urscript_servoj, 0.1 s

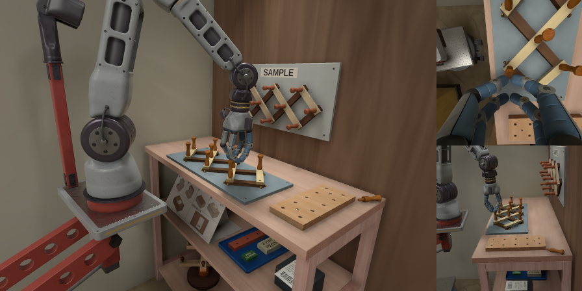R joints 36 7 129 4 46 -30, 603 -208 117, 1 6 -100, 99 -15 0, 2, tips 18 -8 146, 18 10 146, -18 8 147, -18 -8 147. Torso joints 375. Base. Camera 18 -700 371, 69 67 -28, 70 -71 2
servoj([0.6298, 0.1191, 2.2561, 0.0730, 0.7987, -0.5288])
rq_move(250)
set_thumb([0.018, -0.008, 0.146])
set_index([0.018, 0.010, 0.146])
set_middle([-0.018, 0.008, 0.147])
set_ring([-0.018, -0.008, 0.147])
set_torso([0.375])
set_base([0.000, 0.000, 0.0000])

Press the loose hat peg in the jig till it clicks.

servoj([0.5821, 0.1031, 2.2881, 0.0047, 0.7479, -0.4326])
rq_move(255)
set_thumb([0.018, -0.005, 0.146])
set_index([0.018, 0.006, 0.146])
set_middle([-0.018, 0.005, 0.147])
set_ring([-0.018, -0.004, 0.147])
